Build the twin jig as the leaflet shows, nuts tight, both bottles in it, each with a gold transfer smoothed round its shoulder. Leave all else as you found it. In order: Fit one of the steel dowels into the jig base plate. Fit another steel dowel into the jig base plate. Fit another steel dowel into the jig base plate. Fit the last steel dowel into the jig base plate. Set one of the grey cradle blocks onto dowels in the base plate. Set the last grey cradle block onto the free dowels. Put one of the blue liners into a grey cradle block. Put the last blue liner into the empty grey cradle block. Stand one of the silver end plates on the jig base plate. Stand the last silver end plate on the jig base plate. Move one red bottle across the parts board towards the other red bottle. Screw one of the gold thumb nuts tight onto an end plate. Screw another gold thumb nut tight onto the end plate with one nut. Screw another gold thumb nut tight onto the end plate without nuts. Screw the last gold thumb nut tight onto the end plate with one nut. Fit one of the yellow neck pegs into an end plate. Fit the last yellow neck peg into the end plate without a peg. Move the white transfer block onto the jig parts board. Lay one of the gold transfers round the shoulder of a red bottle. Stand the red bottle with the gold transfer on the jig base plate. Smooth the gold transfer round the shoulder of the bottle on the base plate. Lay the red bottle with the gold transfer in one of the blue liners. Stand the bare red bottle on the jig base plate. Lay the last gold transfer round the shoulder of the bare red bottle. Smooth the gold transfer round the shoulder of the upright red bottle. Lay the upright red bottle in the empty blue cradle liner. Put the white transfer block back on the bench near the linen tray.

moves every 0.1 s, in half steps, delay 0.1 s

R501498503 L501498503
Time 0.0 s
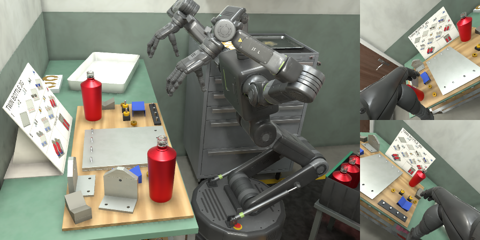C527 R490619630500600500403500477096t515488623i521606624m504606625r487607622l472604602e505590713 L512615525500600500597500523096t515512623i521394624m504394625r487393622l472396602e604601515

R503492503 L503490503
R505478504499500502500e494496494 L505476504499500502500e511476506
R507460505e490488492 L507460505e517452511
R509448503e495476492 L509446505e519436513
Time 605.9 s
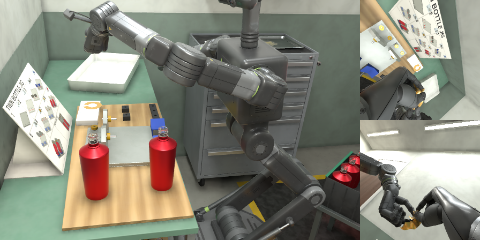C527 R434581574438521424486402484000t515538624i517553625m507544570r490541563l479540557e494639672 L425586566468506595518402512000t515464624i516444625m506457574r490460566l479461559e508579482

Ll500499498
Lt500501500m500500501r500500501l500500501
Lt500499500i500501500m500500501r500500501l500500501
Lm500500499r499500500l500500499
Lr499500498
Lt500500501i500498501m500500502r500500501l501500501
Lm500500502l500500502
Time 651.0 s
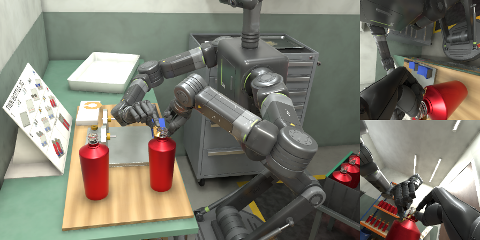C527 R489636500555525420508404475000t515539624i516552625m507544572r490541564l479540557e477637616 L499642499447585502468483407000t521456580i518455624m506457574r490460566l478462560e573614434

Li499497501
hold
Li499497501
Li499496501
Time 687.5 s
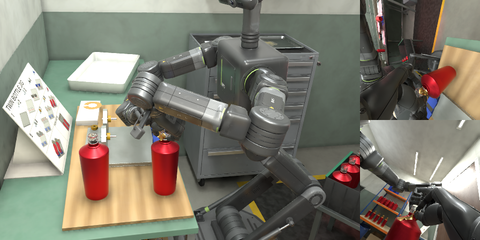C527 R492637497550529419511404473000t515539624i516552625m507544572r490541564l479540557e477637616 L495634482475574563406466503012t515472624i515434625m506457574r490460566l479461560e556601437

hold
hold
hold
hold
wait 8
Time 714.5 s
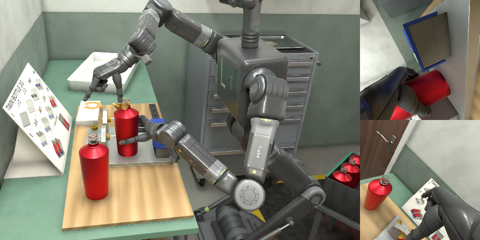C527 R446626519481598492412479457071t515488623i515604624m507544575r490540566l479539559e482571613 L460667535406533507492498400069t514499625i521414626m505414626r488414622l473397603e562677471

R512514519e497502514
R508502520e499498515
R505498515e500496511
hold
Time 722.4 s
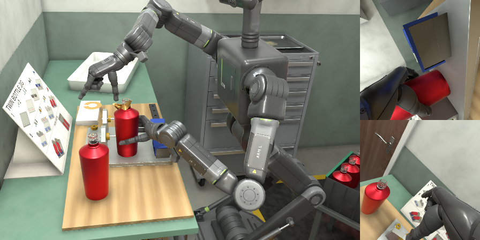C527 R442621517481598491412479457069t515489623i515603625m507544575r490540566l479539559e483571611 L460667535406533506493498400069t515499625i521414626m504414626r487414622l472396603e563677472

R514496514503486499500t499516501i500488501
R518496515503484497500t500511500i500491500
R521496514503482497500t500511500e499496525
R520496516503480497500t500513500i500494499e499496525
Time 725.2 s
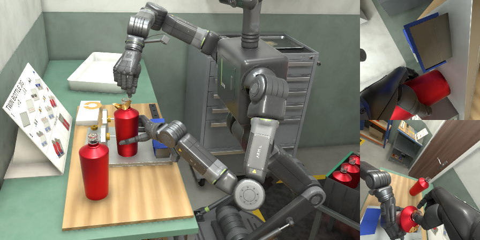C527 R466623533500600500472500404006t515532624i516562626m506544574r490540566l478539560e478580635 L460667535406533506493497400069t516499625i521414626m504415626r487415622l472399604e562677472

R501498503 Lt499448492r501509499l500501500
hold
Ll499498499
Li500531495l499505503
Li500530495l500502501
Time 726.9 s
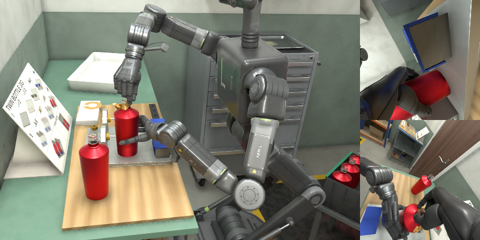C527 R466630533500600500472500404006t515532624i516562626m506544574r490540566l478539560e477582635 L460667535406533506493498400069t515499625i521414626m504415626r488415622l472398604e563677472

R501500503
hold
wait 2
R500498500
R497496497
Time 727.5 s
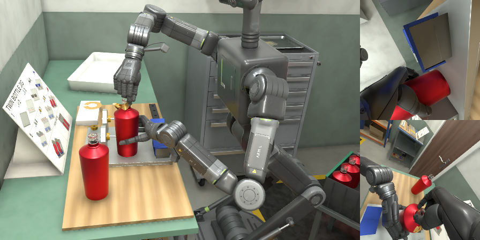C527 R466630533500600500472500404006t515532624i516562626m506544574r490540566l478539560e477582635 L460667535406533506493498400069t515499625i521414626m504415626r488415622l472398604e563677472

R498496495
R499498496
R502498494
R502498494
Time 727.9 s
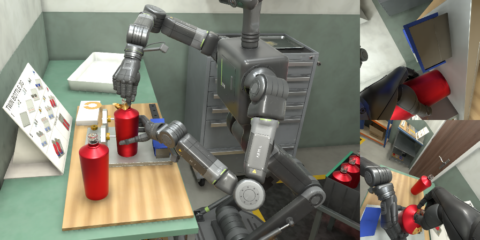C527 R465630532500600500472500404006t515532624i516562626m506544574r490540566l478539560e477582634 L460667535406533506493498400069t515499625i521414626m504415626r488415622l472398604e563677472

R505498493
R505498493
R505498493
R503498492
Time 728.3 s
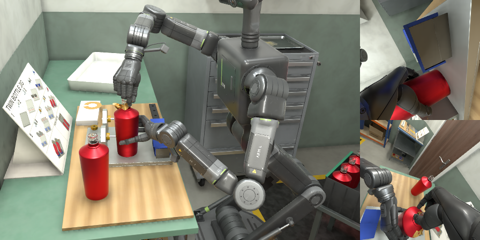C527 R466630530500600500472500404006t515532624i516562626m506544574r490540566l478539560e477582632 L460667535406533506493498400069t515499625i521414626m504415626r488415622l472398604e563677472

R503498492
R503498492
R503498492
R502498494
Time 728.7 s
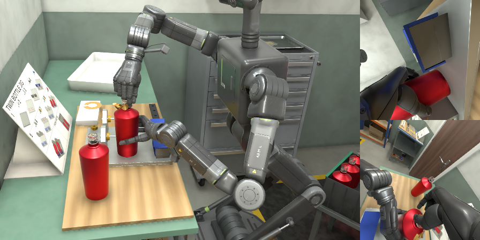C527 R467630528500600500472500404006t515532624i516562626m506544574r490540566l478539560e477582630 L460667535406533506493498400069t515499625i521414626m504415626r488415622l472398604e563677472

R501498496 Lt498448492l502503501
R501498498
Lm500516497l501501500
Ll499497499
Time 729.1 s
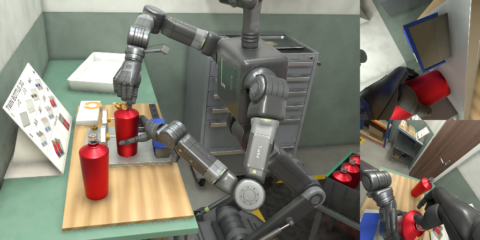C527 R467630527500600500472500404006t515532624i516562626m506544574r490540566l478539560e477582629 L460667535406534506493498400069t515499625i521414626m504414626r488414622l474400604e563677472

Ll500514505
Ll499499500
hold
Ll500510504
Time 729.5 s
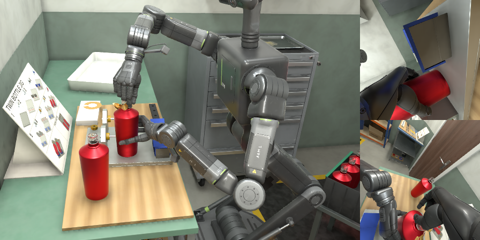C527 R467630527500600500472500404006t515532624i516562626m506544574r490540566l478539560e477582629 L460667535406533506493498400069t515499625i521414626m504415626r488414622l472398604e563677472

Ll500501501
Ll500501501
Lt499447492l501501500
hold
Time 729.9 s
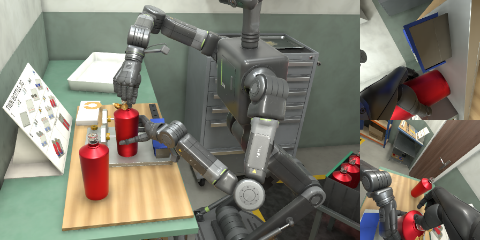C527 R467630527500600500472500404006t515532624i516562626m506544574r490540566l478539560e477582629 L460667535406533506493498400069t515499625i521414626m504415626r487415622l473401605e563677472

Ll500499500
Ll499511504
Ll499503502
R502498505
R505498510 Lm501516497l500508503
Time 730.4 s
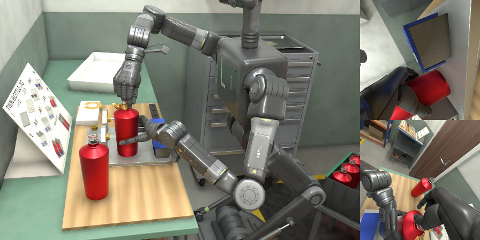C527 R467630528500600500472500404006t515532624i516562626m506544574r490540566l478539560e477582630 L460667535406533506493498400069t515499625i521414626m504415626r487415622l472401605e563677472

R505498515 Ll501500500
R504498518
R503496520
R501496520
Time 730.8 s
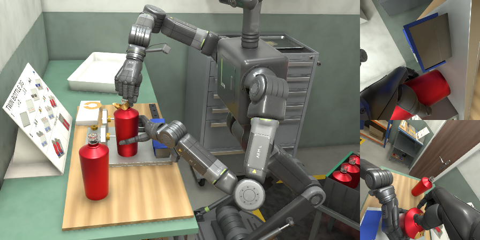C527 R467630531500600500472500404006t515532624i516562626m506544574r490540566l478539560e477582633 L460667535406533506493498400069t515499625i521414626m504415626r488415622l473399604e563677472

R499496519
R499496515
R500496511
R499498508
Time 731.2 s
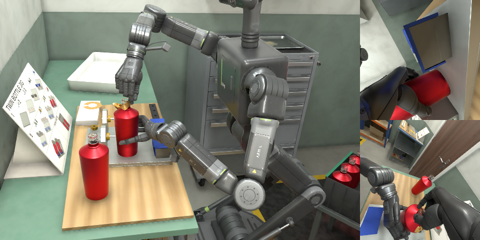C527 R467629534500600500472500404006t515532624i516562626m506544574r490540566l478539560e477582636 L460667535406533506493498400069t515499625i521414626m504415626r488415622l473399604e563677472

Ll499502501
hold
hold
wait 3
R498500499500506500500
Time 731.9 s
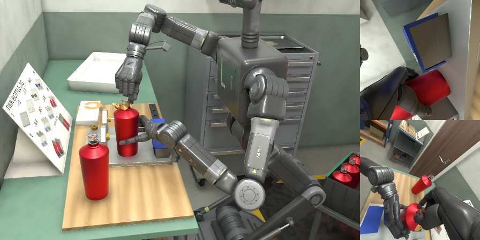C527 R467629534500600500472500404006t515532624i516562626m506544574r490540566l478539560e477582636 L460667535406533506493498400069t515499625i521414626m504415626r488415622l472399604e563677472

R494500498500512500500
R492500497500516500500
R492500497499518502500e506480494
R492500497499516502500
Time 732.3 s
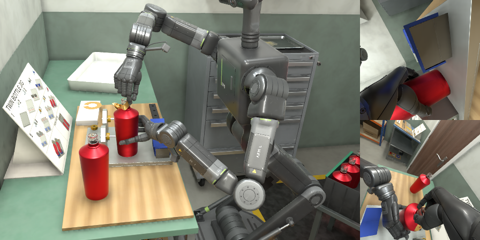C527 R466630534500600500464500407006t515532624i516562626m506544574r490540566l478539560e478580635 L460667535406533506493498400069t515499625i521414626m504415626r488415622l472399604e563677472

R495500496500514500500
R498502495500512500500
R499500496500510500500
R499498496500508500500
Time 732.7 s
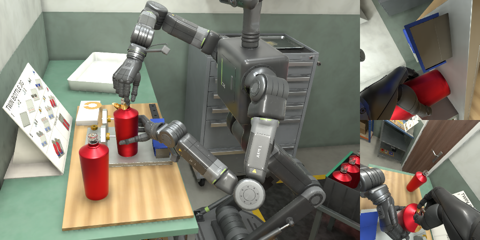C527 R465630532500600500454500411006t515532624i516562626m506544574r490540566l478539560e478578633 L460667535406534506493497400069t515499625i521414626m504415626r488415622l472399604e563677472

R502498494500506500500
R504498495
R504498495
hold
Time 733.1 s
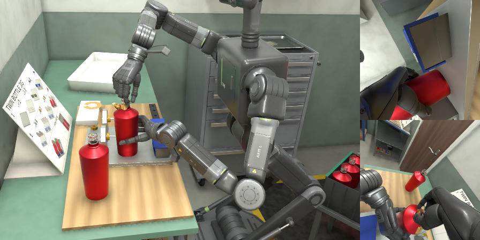C527 R465630531500600500451500413006t515532624i516562626m506544574r490540566l478539560e479577631 L460667535406533506493498400069t515499625i521414626m504415626r488415622l472399604e563677472

hold
hold
Rt500504500i500495500
hold
Rt500504500i500495500
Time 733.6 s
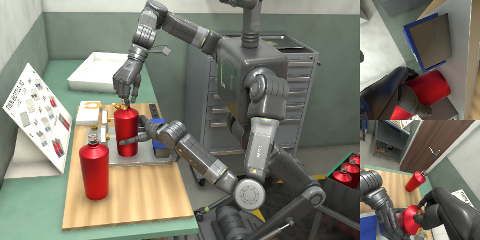C527 R465630531500600500451500413003t515533624i516560626m506544574r490540566l478539560e478577631 L460667535406533506493498400069t515499625i521414626m504415626r488415622l472399604e563677472

Rt500504500
Rt500503499i501495498m500500499r500500499l501500499
Rt500501500i500499499m500499500r500501500l501500500
Rt500501500i500497500m500500499
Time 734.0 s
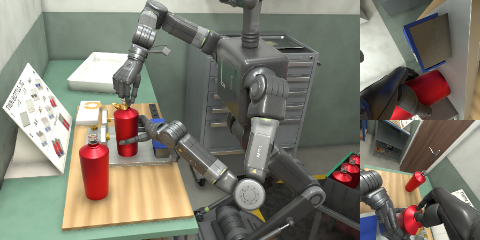C527 R465630531500600500451500413000t515538624i516554624m506543574r490540565l479539559e478577631 L460667535406533506493498400069t515499625i521414626m504415626r488415622l472399604e563677472

Rt500502500i500497500m500500498r500500498l500500498
Rm500500497r500500497
Rt500500501i500503500m500500501r500500501l500500501
Rl500500502
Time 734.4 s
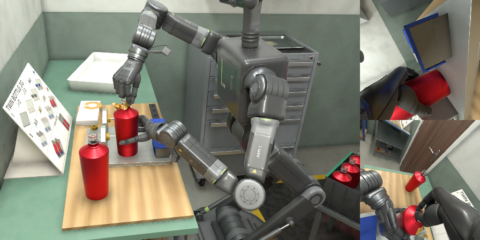C527 R465630531500600500451500413000t515539624i517553625m506543572r490540564l479539558e478577631 L460667535406533506493498400069t515499625i521414626m504415626r488415622l472399604e563677472

hold
R502498501
R503498499
hold
R503498499
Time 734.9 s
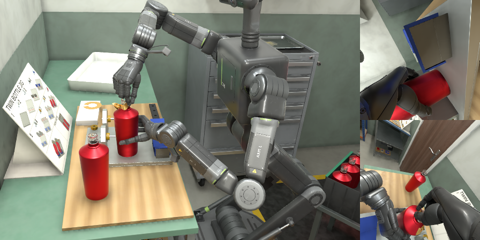C527 R465630530500600500451500413000t515538625i516556625m506543574r490540566l478539560e479577631 L460667535406533506493498400069t515499625i521414626m504415626r488415622l472399604e563677472

R503498499
R503498497
hold
R503498499
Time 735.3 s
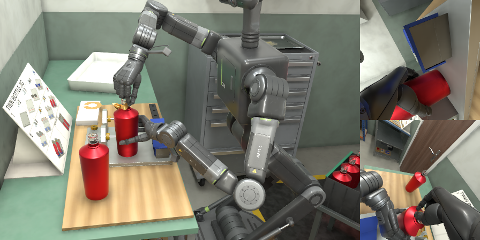C527 R466630530500600500451500413000t515538625i516556625m506543574r490540566l478539560e478577630 L460667535406533506493498400069t515499625i521414626m504415626r488415622l472399604e563677472

R503498499
R503498499
R503498499
hold
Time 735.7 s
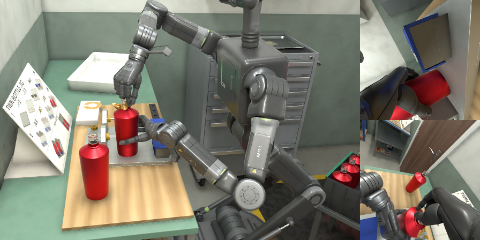C527 R466630529500600500451500413000t515538625i516556625m506543574r490540566l478539560e478577630 L460667535406533506493498400069t515499625i521414626m504415626r488415622l472399604e563677472

hold
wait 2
R503498503
hold
R504498506
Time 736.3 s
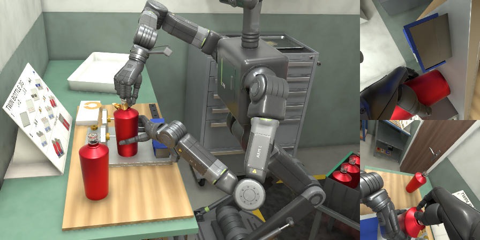C527 R466630529500600500451500413000t515538625i516556625m506543574r490540566l478539560e479577630 L460667535406533506493498400069t515499625i521414626m504415626r488415622l472399604e563677472

R504500506
R504498506
R505498504
R507498505
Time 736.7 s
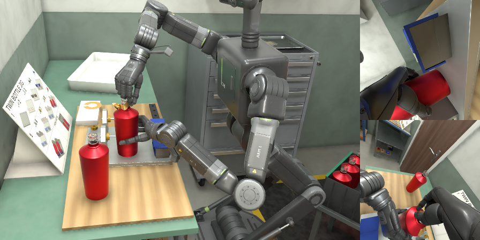C527 R467630530500600500451500413000t515538625i516556625m506543574r490540566l478539560e479577631 L460667535406533506493498400069t515499625i521414626m504415626r488415622l472399604e563677472

R504498506
R504498506
hold
R503498503
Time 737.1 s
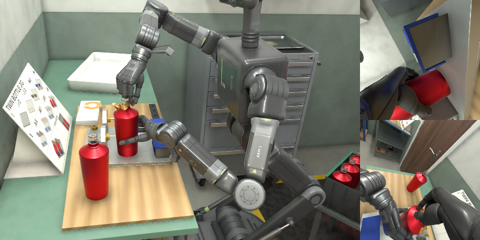C527 R468630531500600500451500413000t515538625i516556625m506543574r490540566l478539560e479577631 L460667535406533506493498400069t515499625i521414626m504415626r488415622l472399604e563677472

hold
hold
hold
R499488496t500495499i499505500
R497476490t500493499i499507500 Lr501509500l501502501
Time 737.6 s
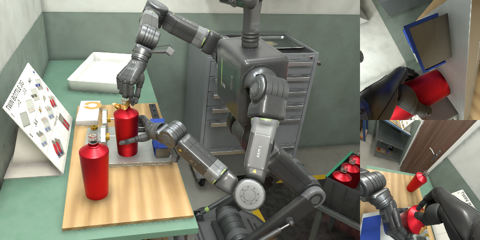C527 R468629530500600500451500413000t515537625i516557625m506543574r490540566l478539560e479576631 L460667535406533506493498400069t515499625i521414626m504415626r488415622l472399604e563677472

R492472487500502500500
R484474486
R473482482500506500500e503492480
R462490482500508500500e501496473
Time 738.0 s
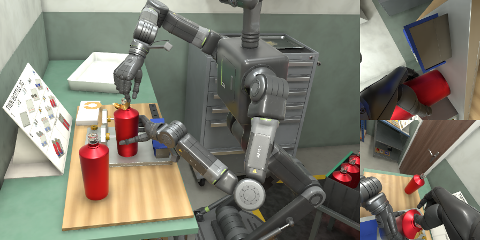C527 R465624527500600500449500414006t515532624i516562625m506544574r490540566l478539560e479575627 L460667535406533506493498400069t515499625i521414626m504415626r488415622l473399604e563677472

R457496482500508500500e499502474
R455500488500508500500
R453502494499510502500
R453504500499510502500
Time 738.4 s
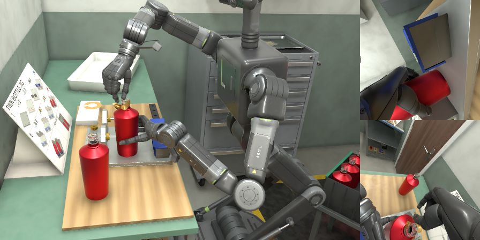C527 R455624524500600500444500417007t515531624i516562625m506544574r490540566l478539560e479576623 L460667535406533506493498400069t515499625i521414626m504415626r488415622l473399604e562677472

R461504503500508500500
R469506504500506500500
R480502503 Lr501508499l499502501
R490500503499502502500
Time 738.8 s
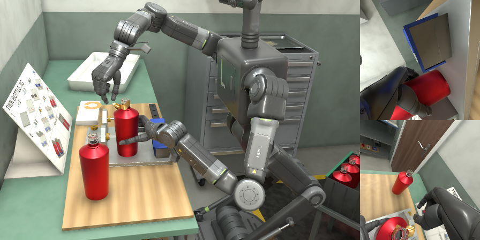C527 R448626524500600500440500420007t515531624i516562625m506544574r490540566l478539560e478578621 L460667535406533506493498400069t515499625i521414626m504415626r488415622l473399604e563677472

hold
R501498503500502500500
hold
hold
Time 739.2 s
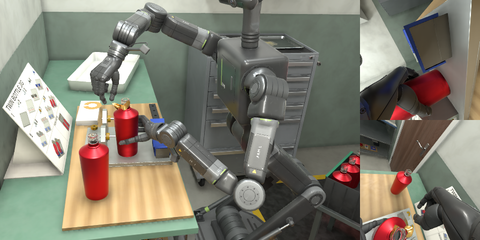C527 R448626524500600500439500420007t515531624i516562625m506544574r490540566l478539560e478578621 L460667535406533506493498400069t515499625i521414626m504415626r488415622l472399604e563677472

hold
R502494507495496502500t500499500 L501494503501502498500
R502490513492492504500 L502488501501504498500
R501488520490488505500 L502488501500508500500
R500484523487486506500 L504488501500510500500l500503501
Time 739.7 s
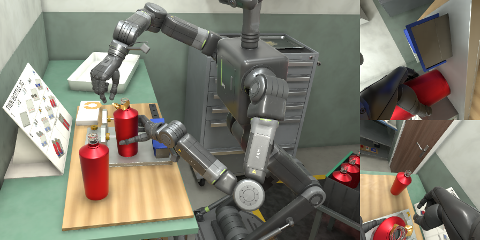C527 R447625525498600497443496418007t515531624i516562625m506544574r490540566l478539560e477579626 L460666535406534508491498400069t517499625i521414626m504415626r488415622l472400604e562676470

R503482527485484507500 L506488500500512500500
R502480530482482508500e500514558 L508488501500516500500
R500478534479480510500 L507488498499518502500r500508499l500503501
R500476536479478510500 L507488498499518502500
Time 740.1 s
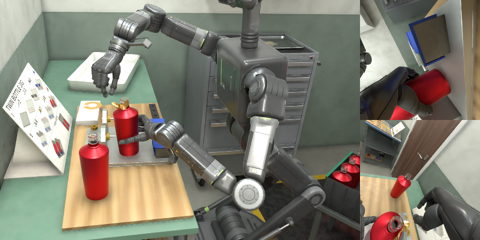C527 R447621530494599485454483413007t515531624i516562625m506544574r490540566l478539560e477582638 L461665535408534517481498402069t518499626i521414626m505415626r488415622l473402606e560672465

R500478536478476509500 L507490498500520500500
R500478536478474509500 L507490498500522500500t494447492i499530495m501515497r501509499
R500478534478476509500 L508490496500522500500
R501480532478476509500 L510488497500522500500
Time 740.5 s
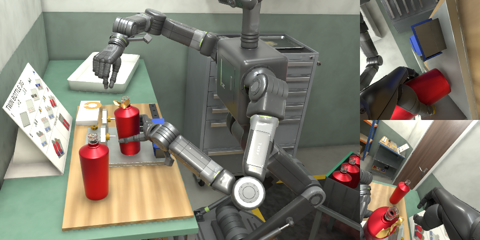C527 R446617537491594468471466410007t515531624i516562625m506544574r490540566l478539560e478592650 L462664535411534531466498406069t519499626i521414626m505415626r488416622l473403606e558668461

R503490527477476504500 L510490497498522499500
R503500520477476500500 L508490496498522499500
R505506517476476496500 L508490496500522500500
R505510515477476494500 L508490496500524500500
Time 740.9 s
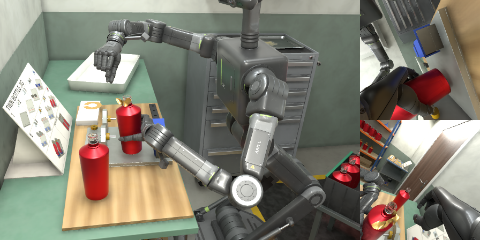C527 R447615541496587451487451414007t515531624i516562625m506544574r490540566l478539560e478606656 L464663534418534545451498413069t519499626i521414626m505415626r488416622l473403606e555666460

R507510511477476494500 L507490498500524500500t493447491l501500500
R507510511476476496500 L507490498500522500500
R505510510476476496500 L509490499500520500500
R505512510476476496500 L507490498500518500500t493447491r501508500l500499500
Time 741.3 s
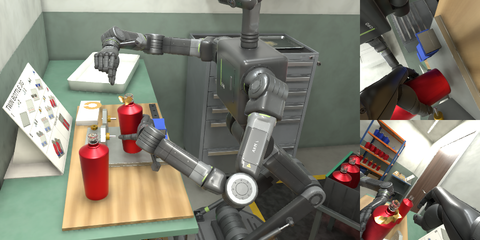C527 R448617543509577437499437422007t515531624i516562625m506544574r490540566l478539560e478621655 L465661534426534559437498422069t518499625i521414626m505415626r488415622l473402606e551665461

R507512511476476496500e502552482 L507492498500516500500
R507510511477476494500e504548478 L505494498498516499500
R507510511477476494500e503554467 L504492499498514499500
R505510508476476496500e505560457 L504492499500510500500
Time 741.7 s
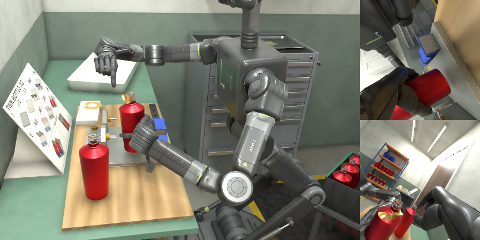C527 R449619545524565428509424435007t515531624i516562625m506544574r490540566l478539560e479632650 L467660534434534567428498431069t517499625i521414626m505415626r489415623l473401605e547664462

R505512508476478496500e506558453 L504494499500508500500
R505510508477478494500e506552449
R507510511477476494500e506546443 L504494501500504500500
R505510508478476496500e505536440
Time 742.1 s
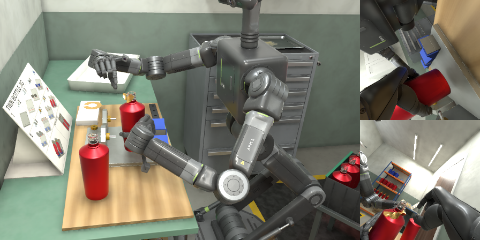C527 R450621547539550423515414452007t515531624i516562625m506544574r490540566l478539560e481643640 L467660534437534570425498434069t517499625i521414626m505415626r489415623l473401605e546663462

R505510508478478496500e504528442
R506510506481480495500e505522446
R506506506484484496500e504514455
R505504504488488498500e501506462
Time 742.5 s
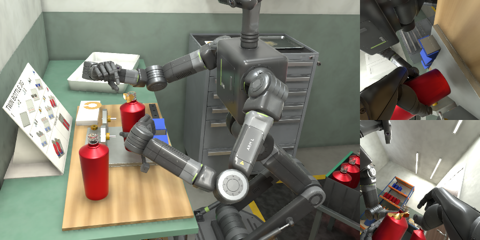C527 R452623548552536423518407468007t515531624i516562625m506544574r490540566l478539560e482649629 L467660534438534571424498435069t517499625i521414626m505415626r489415623l473401605e546663462

R503502503492490499500
R503502503494492498500e500502477
R503500503 Lt493447491r500508499l499500500
R503500503498498499500
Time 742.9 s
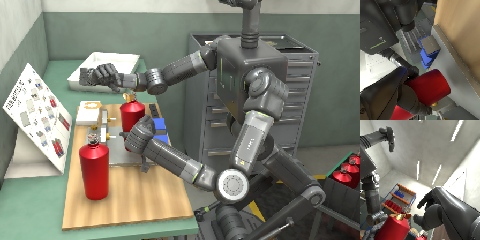C527 R452624549558531424519405475007t515531624i516562625m506544574r490540566l478539560e482649625 L467660534438534571424498435069t517499625i521414626m505415626r489415623l473401605e546663462

hold
hold
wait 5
R504496501 L504494501
hold
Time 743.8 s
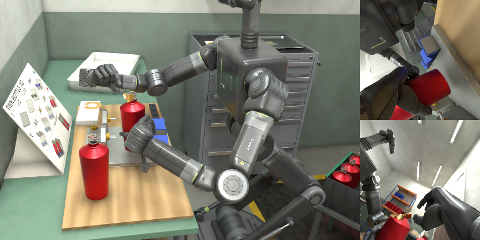C527 R452624549558531425519405476007t515531624i516562625m506544574r490540566l478539560e482649624 L467660534438534571424498435069t516499625i521414626m505415626r488414622l473400605e546663462

hold
hold
R510504497500502500500 Ll500499500
R519510494500506500500
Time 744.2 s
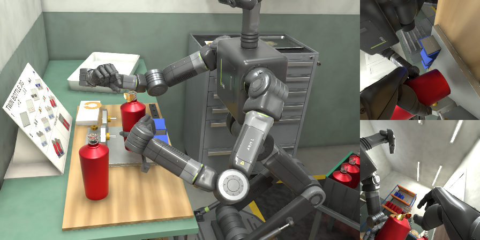C527 R453624548558531424519405476007t515531624i516562625m506544574r490540566l478539560e482650625 L467660534438534571424498435069t515499625i521414626m505414626r488414622l473399604e546663462

R524512492500506500500
R522508493500506500500 Ll499497499
R518506492
R513504492500504500500
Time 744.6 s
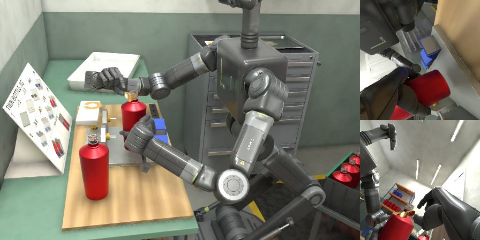C527 R457627546555531422517405475007t515531624i516562625m506544574r490540566l478539560e486655627 L467660534438534571424498435069t513498625i521414626m505414626r488413622l473396602e546663462

R512500491 Lt498448492i499529496r501508500l499501501
R509500493
R512500491
R512500491499502502500
